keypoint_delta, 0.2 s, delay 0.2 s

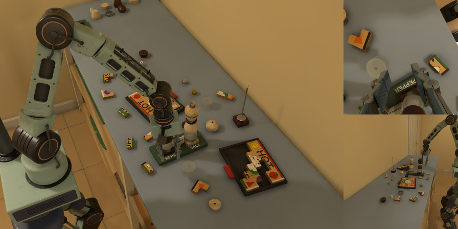R -7 1012 789, 10 99 -3, -98 9 -16, 42. Base. Camera 1135, 0 72 70, 100 0 0

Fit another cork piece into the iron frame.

R416514538493501505492498511 B500500500
